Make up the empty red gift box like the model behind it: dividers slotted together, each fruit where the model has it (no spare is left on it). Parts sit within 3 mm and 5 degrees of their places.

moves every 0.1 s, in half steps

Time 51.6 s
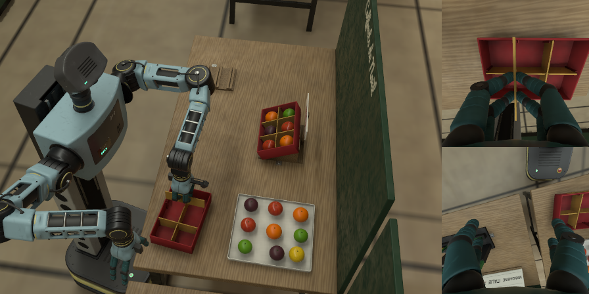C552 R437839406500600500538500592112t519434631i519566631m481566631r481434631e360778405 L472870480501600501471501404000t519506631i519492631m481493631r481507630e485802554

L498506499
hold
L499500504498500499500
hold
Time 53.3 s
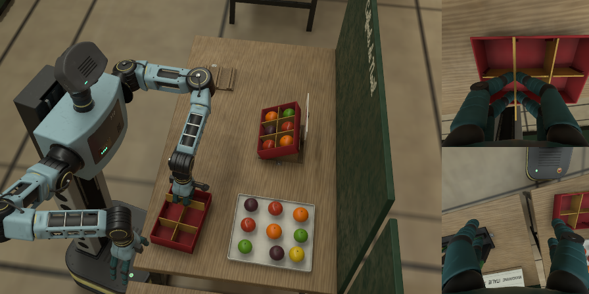C552 R437839406500600500538500592112t519434631i519566631m481566631r481434631e360778405 L472876481499600500469500405000t519506631i519492631m481493631r481507630e486804554

L499528504
L499528504
L499528504
L499528502
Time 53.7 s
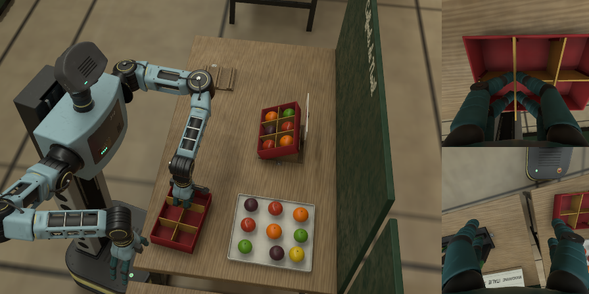C552 R437839406500600500538500592112t519434631i519566631m481566631r481434631e360778405 L472881481499600500469500405000t519506631i519493631m481493631r481507630e486807554

L499530502
L499528502
L499524502
L499518504
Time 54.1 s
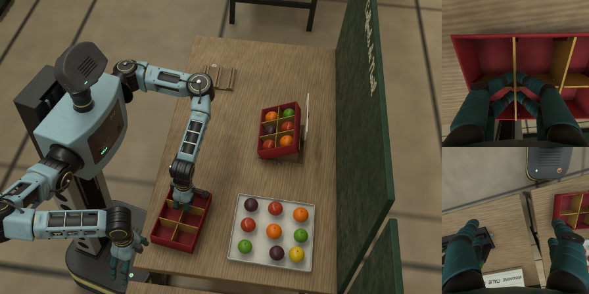C552 R437839406500600500538500592112t519434631i519566631m481566631r481434631e360778405 L472886481499600500469500405000t519506631i519493631m481493631r481507630e486809553

L499512504
L499506504
hold
L499502502
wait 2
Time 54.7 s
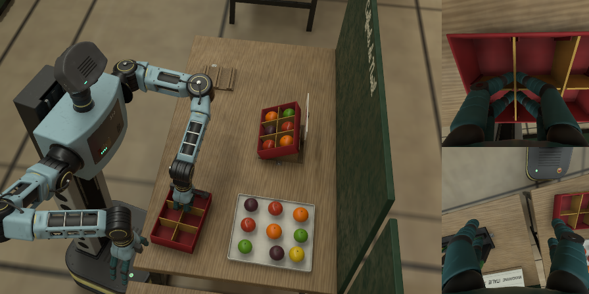C552 R437839406500600500538500592112t519434631i519566631m481566631r481434631e360778405 L472887481499600500469500405000t519506631i519492631m481493631r481507630e486810553

Lt500491496i500515493m500514493r500487494
Lt500497499i500505498m500505498r500496498
Lt500501500i500499500m500499500r500501500
Lt500503500i500497500m500497500r500503500
Lt500505500i500495500m500495500r500505500
Lt500510500i500491500m500491500r500509500
Lt500508500i500493500m500493500r500507500
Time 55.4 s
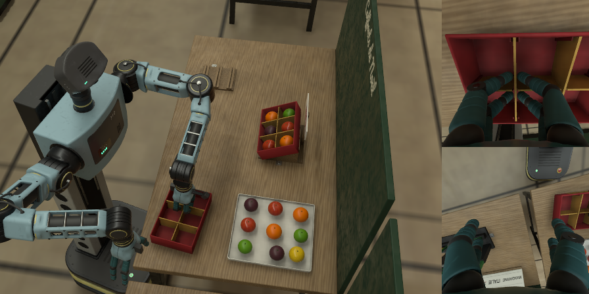C552 R437839406500600500538500592112t519434631i519566631m481566631r481434631e360778405 L472887481499600500469500405009t519512631i519487631m481488631r481512631e486810553

Lt500504499i500497500r500503500
hold
L499496504
L499490502
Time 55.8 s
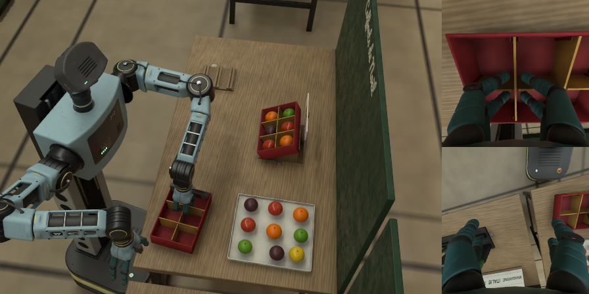C552 R437839406500600500538500592112t519434631i519566631m481566631r481434631e360778405 L472887481499600500469500405016t519516630i519484631m481484631r481516631e486810553

L501470503t500500501
L506450506t500507501i500493501m500494500r500507501
L531440521500498500500t500513501i500487501m500488500r500513501
L556442534500496500500t500511500i500488500r500512500
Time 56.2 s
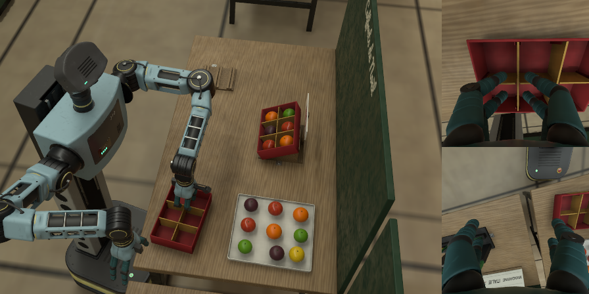C552 R437839406500600500538500592112t519434631i519566631m481566631r481434631e360778405 L473880481499600500469500405027t519522632i519479631m481479631r481521631e486807555

L584462550500494500500
L602482559500492500500
L611496566501490498500
L612500566501490498500
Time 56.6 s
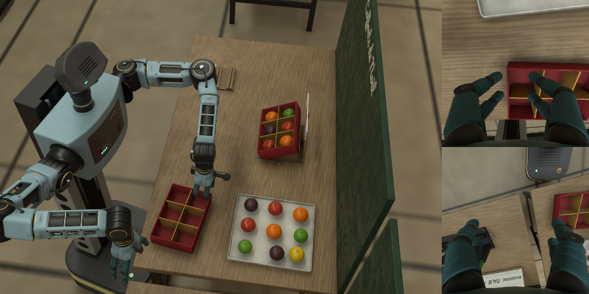C552 R437839406500600500538500592112t519434631i519566631m481566631r481434631e360778405 L492876492499600500474500403041t519528631i519471631m481472631r481528631e488805566

L611500566501490498500
L611500566501490498500e501500540
L611500566501490498500
L613500565501492498500
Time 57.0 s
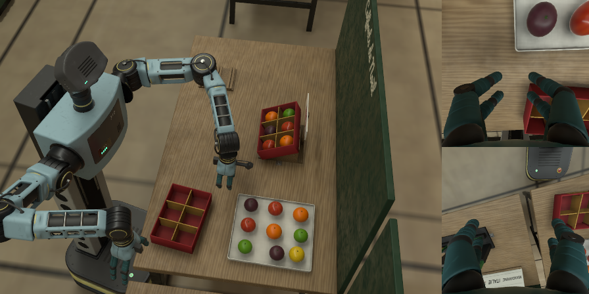C552 R437839406500600500538500592112t519434631i519566631m481566631r481434631e360778405 L512876503499600500480500402041t519528631i519471631m481472631r481528631e488806574

L606500562501492498500
L595500556501492498500
L574498544
L553498531501496498500
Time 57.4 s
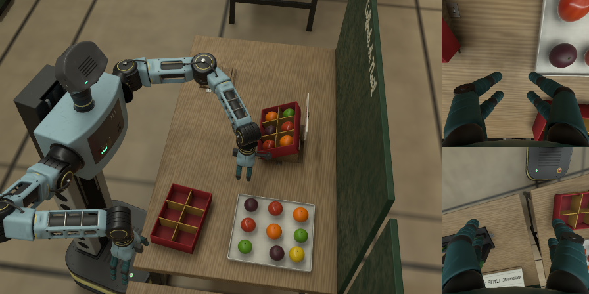C552 R437839406500600500538500592112t519434631i519566631m481566631r481434631e360778405 L526876512499600500484500401041t519528631i519471631m481472631r481528631e488807577

L528498518
hold
hold
hold
hold
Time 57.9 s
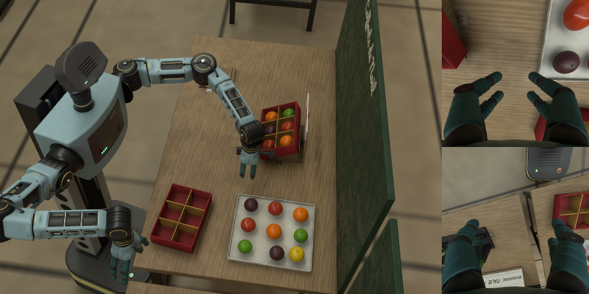C552 R437839406500600500538500592112t519434631i519566631m481566631r481434631e360778405 L530876514500600500485500401041t519528631i519471631m481472631r481528631e488808577

L499500502
B500501497
B502504489
B503509476
B505514463
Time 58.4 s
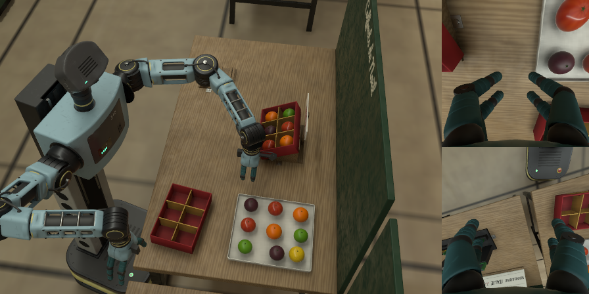C552 R435839405500600500540500591112t519434631i519566631m481566631r481434631e358778407 L531876511500600500482500402041t519528631i519471631m481472631r481528631e491808574

B507518452
B509522443
B509525435
B510527428
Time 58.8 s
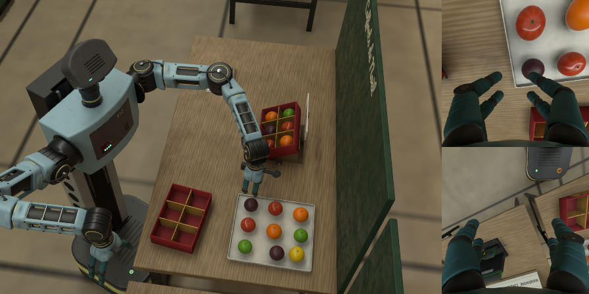C552 R423839405500600500554500584112t519434631i519566631m481566631r481434631e346778419 L533876495500600500468500405041t519528631i519471631m481472631r481528631e505808562

B512528423
B512529421
B512529422
B511528425
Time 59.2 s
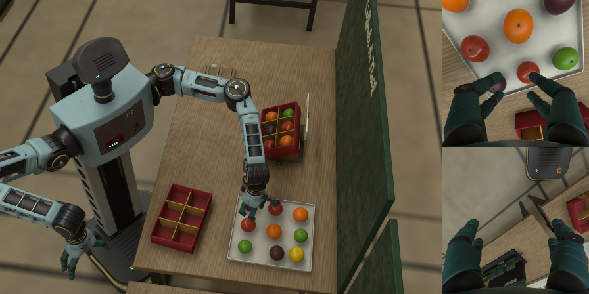C552 R405839407500600500571500570112t519434631i519566631m481566631r481434631e332778439 L532876471500600501447500415041t519528631i519471631m481472631r481528631e520808542

L499498502498500499500 B511526430
B510524436
B508521444
B506517454
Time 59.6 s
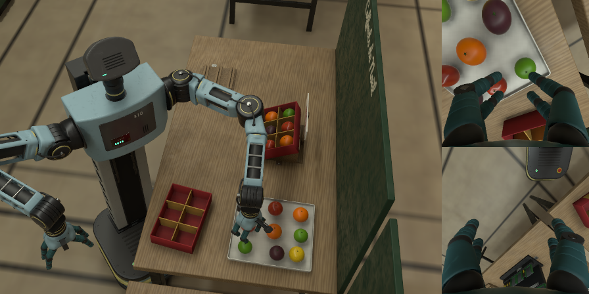C552 R388839414500600500585500553112t519434631i519566631m481566631r481434631e325778458 L527876447500600500430500429041t519528631i519471631m481472631r481528631e529808523

B505512466
B503508479
B501503491
hold
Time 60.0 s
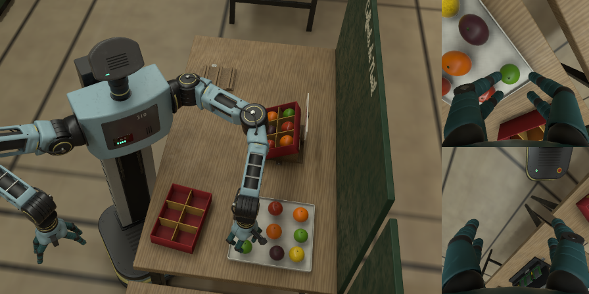C552 R383839417500600500589500546112t519434631i519566631m481566631r481434631e323778465 L523876440500600500425500434041t519528631i519471631m481472631r481528631e531808515

hold
hold
hold
hold
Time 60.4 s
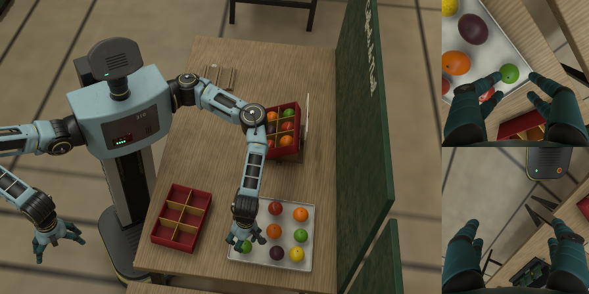C552 R382839417500600500588500547112t519434631i519566631m481566631r481434631e323778465 L523876440500600500425500434041t519528631i519471631m481472631r481528631e531808515

L509514511500498500500
L514530520500494500500
L516544522
L511548517
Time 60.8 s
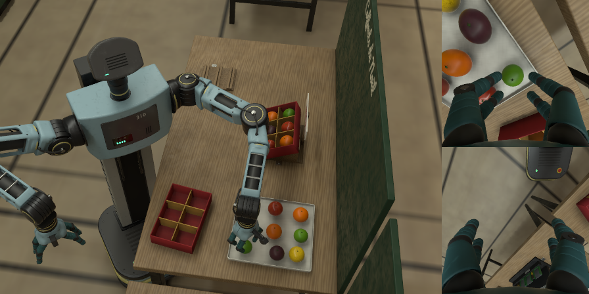C552 R382839417500600500588500547112t519434631i519566631m481566631r481434631e323778464 L525880442500600500427500432041t519528631i519471631m481472631r481528631e532809517

L505548510
L502542505
L499526502
L499512502
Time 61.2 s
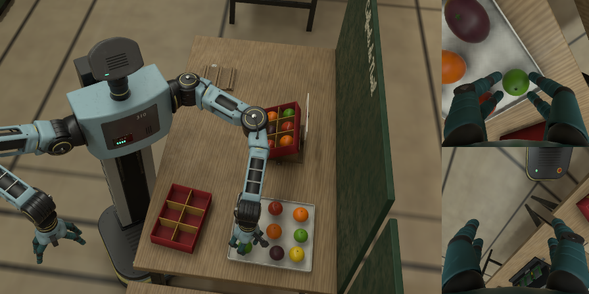C552 R383839417500600500588500547112t519434631i519566631m481566631r481434631e323778464 L526888443500600500427500432041t519528631i519471631m481472631r481528631e532813517

hold
Lt500494500i500506500m500507500r500495500
Lt500488500i500512500m500513500r500488500
Lt500488500i500512500m500513500
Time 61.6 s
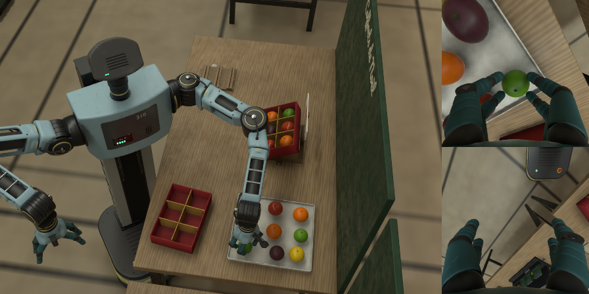C552 R383839417500600500588500547112t519434631i519566631m481566631r481434631e323778465 L526888443500600500427500432036t519525631i519474631m481474631r481526631e532813517

Lt500494500i500510500m500506500r500489500
Lt500498499i500503499m500504498r500498499
Lt500495497i500508497m500510496r500493497
Lt500492497i500511496m500513495r500490496
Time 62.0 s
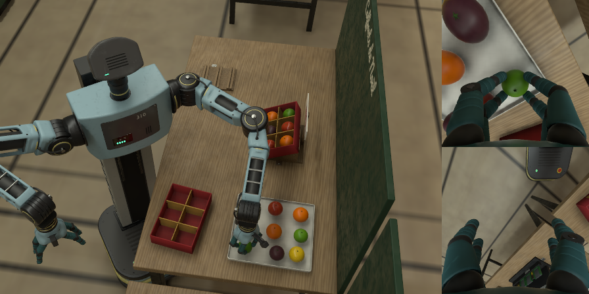C552 R383839417500600500588500547112t519434631i519566631m481566631r481434631e323778464 L526888443500600500427500432025t519520631i519479632m481480632r481521631e532813517

hold
hold
hold
hold
L501494503
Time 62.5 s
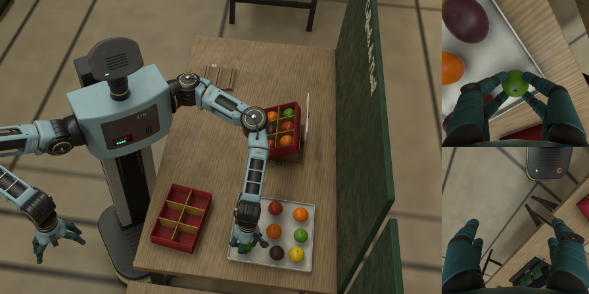C552 R383839417500600500588500547112t519434631i519566631m481566631r481434631e323778464 L526888443500600500427500432022t519518631i519480631m481481631r481520631e532813517

L501488503
L499478502
L499460504
L496442505
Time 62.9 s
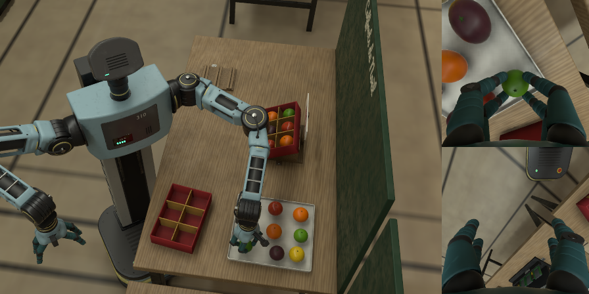C552 R383839417500600500588500547112t519434631i519566631m481566631r481434631e323778465 L526885443500600500427500432022t519518631i519480631m481481631r481519631e533811518

L488426517500496500500
L475422529500492500500
L451440555500482500500
L431464576502474501500
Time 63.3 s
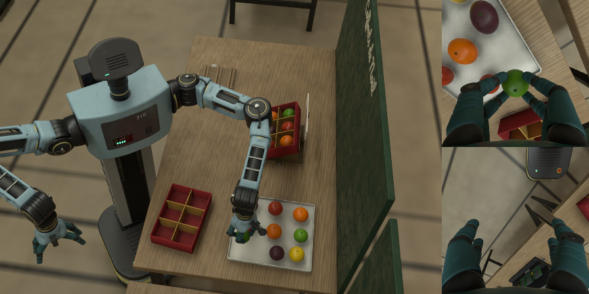C552 R383839416500600500588500547112t519434631i519566631m481566631r481434631e323778464 L523874446500600499429500430022t519518631i519480631m481481631r481519631e535806522

L418486590502470501500e523482550
L414496595502468501500e518486544
L412500596501468503500e515488541
L412500596503468503500
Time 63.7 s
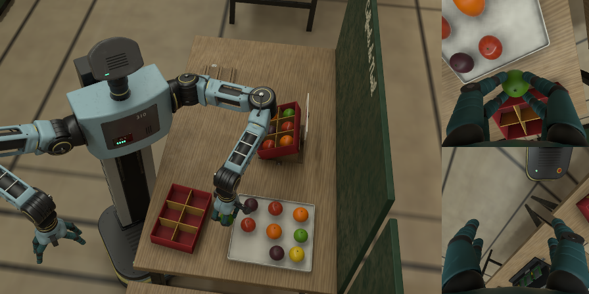C552 R383839417500600500588500547112t519434631i519566631m481566631r481434631e323778464 L507871462501600499444500417022t519518631i519480631m481482631r481519631e539803531

L414498597503468503500
L414498597504468501500
L417500592502470501500
L425500582502474501500
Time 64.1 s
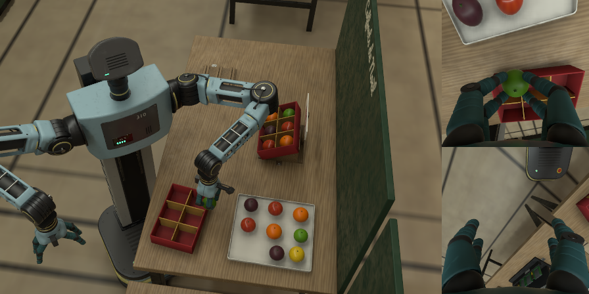C552 R383839417500600500588500547112t519434631i519566631m481566631r481434631e323778464 L494871476501600499459500409022t519518631i519480631m481482631r481519631e541802536

L442504563501480503500
L462508544503486503500
L479510524
L492508512502496501500
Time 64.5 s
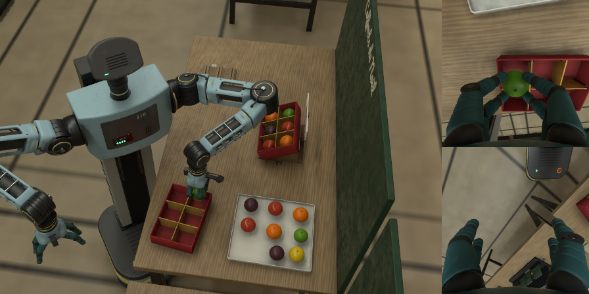C552 R382839417500600500588500547112t519434631i519566631m481566631r481434631e323778464 L485872486500600500470500405022t519518631i519480631m481482631r481519631e541803536

hold
L499502504
hold
L499500502t499495498i501510496m501509497r501491497
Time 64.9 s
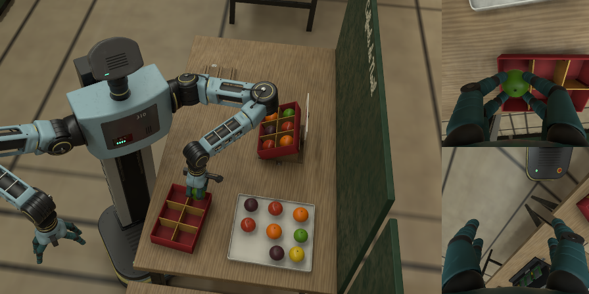C552 R383839417500600500588500547112t519434631i519566631m481566631r481434631e323778464 L484873487500600500471500404022t519518631i519480631m481482631r481519631e541803536

hold
hold
hold
L499520502i501508497m501509497r501491497e499500496
L499542502
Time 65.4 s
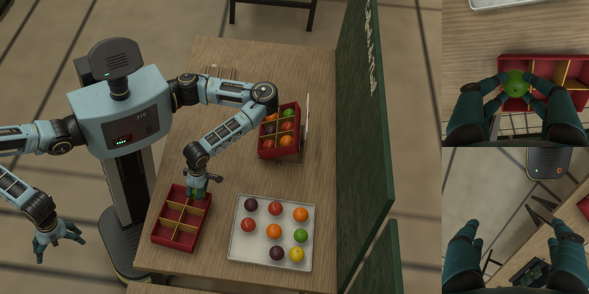C552 R383839417500600500588500547112t519434631i519566631m481566631r481434631e323778464 L484873487500600501471501404021t519519631i519481630m481482631r481519631e540803536

L499558502
L499558502
L499550502
L499540504
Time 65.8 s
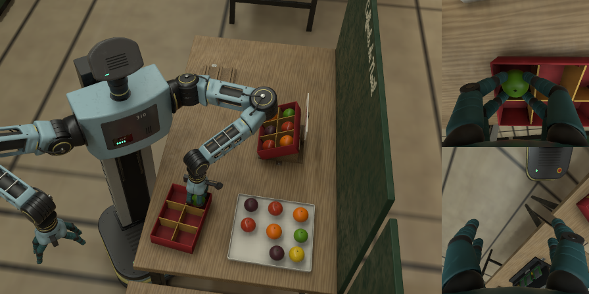C552 R383839417500600500588500547112t519434631i519566631m481566631r481434631e323778464 L484883487500600501471501404022t519519631i519481630m481481631r481519630e540807533

L499524504
Lt500496499i501506498m501507498r501494498
Lt500499499i500502499m500502499r500498499
Lt500501500i500499500m500499500r500501500
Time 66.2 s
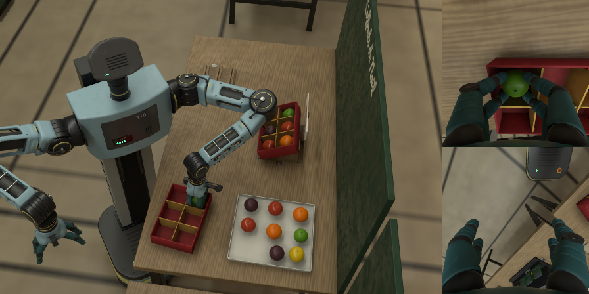C552 R383839417500600500588500547112t519434631i519566631m481566631r481434631e323778464 L484886487500600501471501404022t519519631i519481630m481481631r481520630e540808533

Lt500502500i500498500m500498500r500502500
hold
Lr500500499
Lr500499500
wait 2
L501492503m500499500
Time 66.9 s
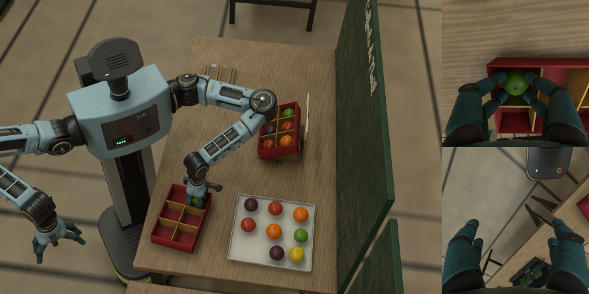C552 R383839417500600500588500547112t519434631i519566631m481566631r481434631e323778464 L484886487500600501471501404026t519521631i519479630m481480631r481520630e540808533

L501482503
L506462502i500501500m500498500r500501500
L517446500t500507500i500494500m500493500r500507500
L547444497t500509501i500491501m500491500r500510501
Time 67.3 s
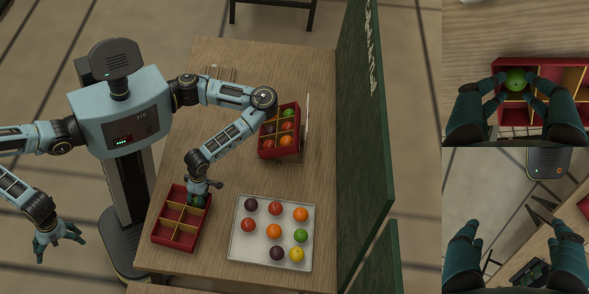C552 R383839417500600500588500547112t519434631i519566631m481566631r481434631e323778464 L485881487500600500471500404028t519522631i519478630m481477631r481522631e541806535

L584456495t500508500m500492500
L613474492
L628488491i500497500e512500576
L634496491
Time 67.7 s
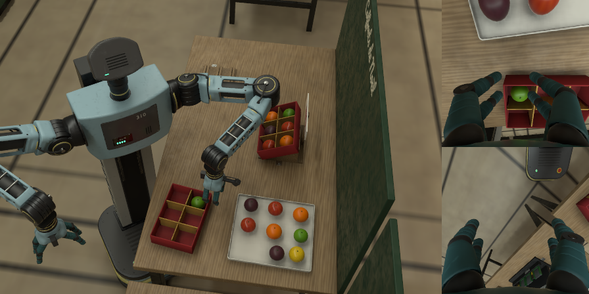C552 R383839417500600500588500547112t519434631i519566631m481566631r481434631e323779464 L501875485499600500471500404044t519530631i519470631m481470631r481530631e543805548

L634500491
L634500491
L634500491
L635500489
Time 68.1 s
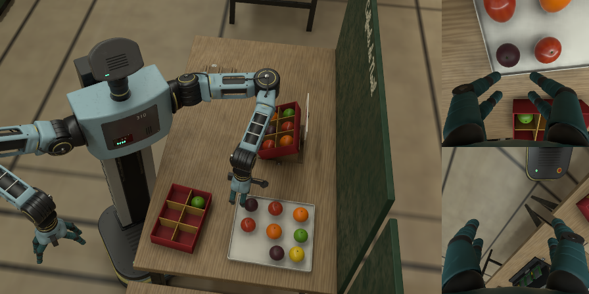C552 R383839417500600500588500547112t519434631i519566631m481566631r481434631e323779465 L525875484499600501471500404045t519530631i519469631m481470631r481530631e544807557

L635500489
L628500491e500496494
L617500492
L590504495
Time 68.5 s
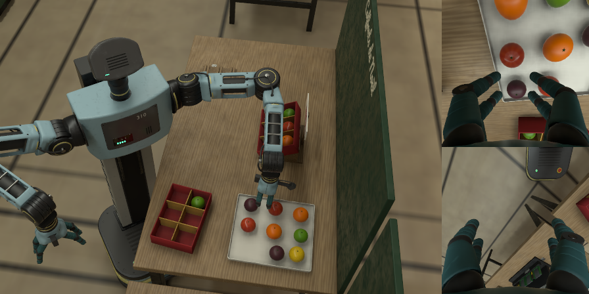C552 R383839417500600500588500547112t519434631i519566631m481566631r481434631e323778464 L547875482499600501471500404045t519530631i519469631m481470631r481530631e544807557

L561508496
L532510498
L513508498
hold
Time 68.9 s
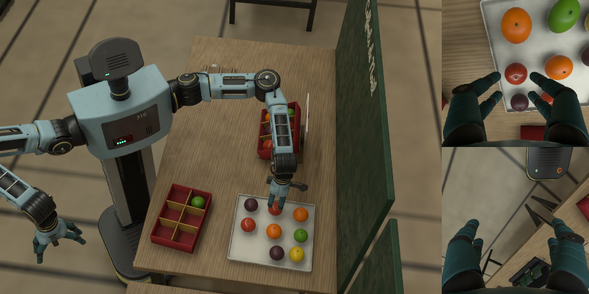C552 R383839417500600500588500547112t519434631i519566631m481566631r481434631e323778464 L555877481499600501471500404045t519530631i519469631m481470631r481530631e544807556

L499502502
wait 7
L497498501
hold
hold
L496516501
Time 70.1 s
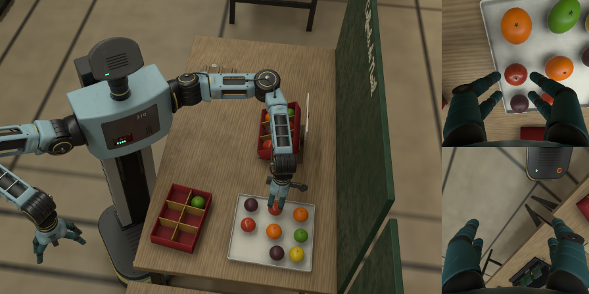C552 R383839417500600500588500547112t519434631i519566631m481566631r481434631e323778464 L555877481500600500471500404045t519530631i519469631m481470631r481530631e544807556

L496532501
L496544501
L497542501
L497538501498500499500
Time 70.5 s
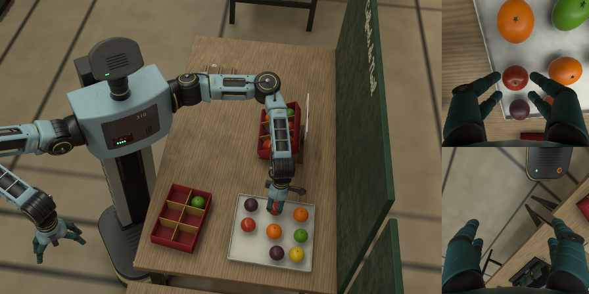C552 R383839417500600500588500547112t519434631i519566631m481566631r481434631e323778464 L555883481500600501471501404045t519530631i519469631m481470631r481530631e544809554

L499530502
L499520502
hold
hold
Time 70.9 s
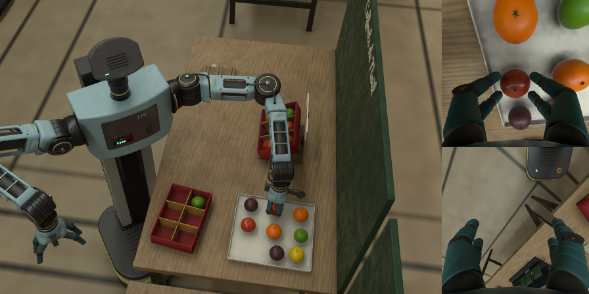C552 R383839417500600500588500547112t519434631i519566631m481566631r481434631e323778464 L555888481500600500471500404045t519530631i519469631m481470631r481530631e544810554

Lt500495500i500506500m500506500r500493499
Lt500489500i500512500m500512500r500487499
Lt500489500i500512500m500512500r500488500
Lt500489500i500512500m500512500r500489500
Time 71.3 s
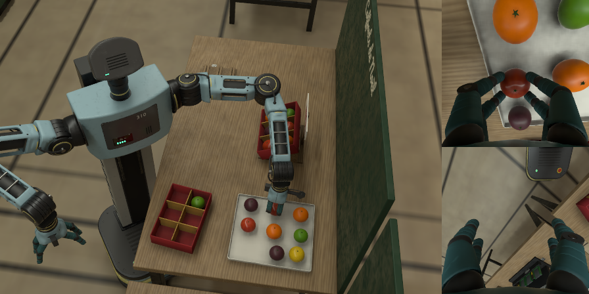C552 R383839417500600500588500547112t519434631i519566631m481566631r481434631e323778464 L555888481500600500471500404030t519523631i519477631m481476632r481522631e544810554

Lt500499500i500503499m500504499r500498499
Lt500497498i500508497m500509497r500493497
Lt499495497i500510496m500511495r500491496
Lm500510496
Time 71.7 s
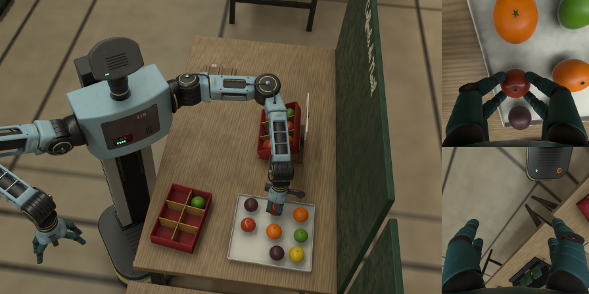C552 R383839417500600500588500547112t519434631i519566631m481566631r481434631e323778464 L555888481500600500471500404028t519522631i519478631m481478631r481521631e544810554

Li500508497
hold
hold
L497496501t500495499
L499494502
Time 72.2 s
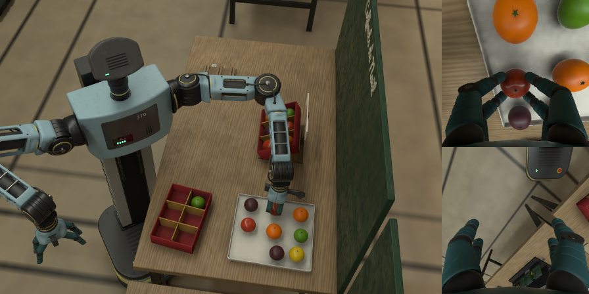C552 R383839417500600500588500547112t519434631i519566631m481566631r481434631e323778464 L554888481500600500471500404028t519522630i519478631m481478631r481521631e544810554

L499486502
L499478502
L497458501
L494440500
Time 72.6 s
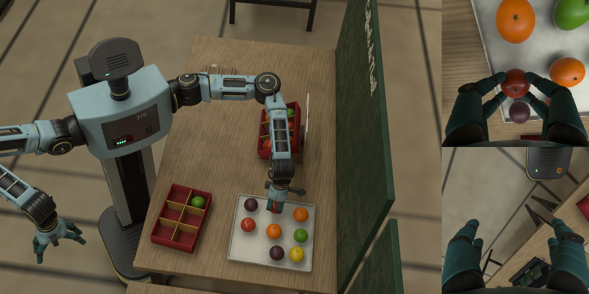C552 R383839417500600500588500547112t519434631i519566631m481566631r481434631e323778464 L554884481500600500471500404028t519522630i519478631m481479630r481521631e544810555

L475426498
L451424494
L419444491
L391468485e498482480
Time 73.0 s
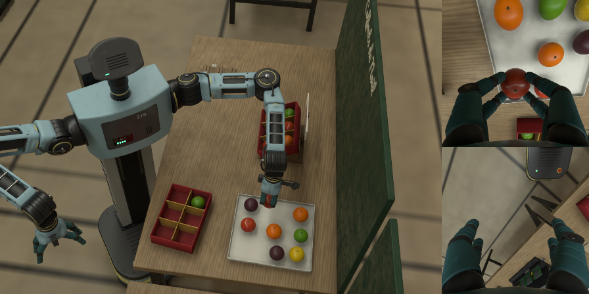C552 R383839417500600500588500547112t519434631i519566631m481566631r481434631e323778464 L545872480501600499471500404028t519522630i519478631m481479630r481521631e544807556

L372488483e497482465
L367496481
L365500481
L365500481501500503500
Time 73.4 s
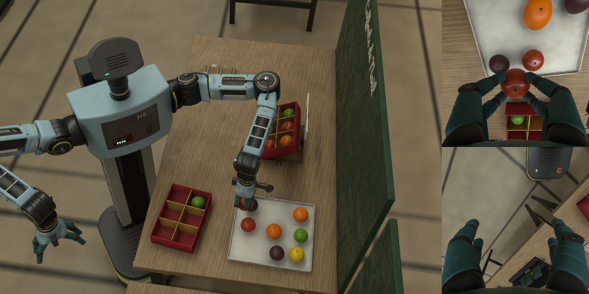C552 R383839417500600500588500547112t519434631i519566631m481566631r481434631e323778464 L523871476501600500471500404028t519522630i519478631m481479630r481521631e543804550

L364500483
L364500483
L364500483e478484418
L367500481e469484411
